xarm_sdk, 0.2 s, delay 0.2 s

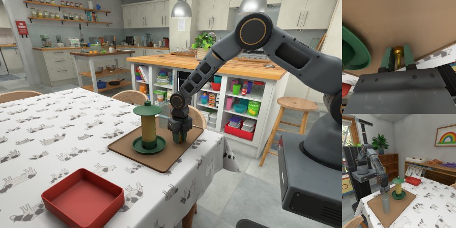R 562 -32 22, 1 0 -100, -56 -83 0, 25. Camera 290 600 444, 41 -82 -40, -89 -45 1
arm.set_servo_cartesian([562.0, -31.6, 22.5, -179.9, -0.6, -34.3])
arm.set_gripper_position(223)

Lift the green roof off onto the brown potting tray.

arm.set_servo_cartesian([562.0, -31.6, 22.3, -179.9, -0.6, -34.2])
arm.set_gripper_position(350)
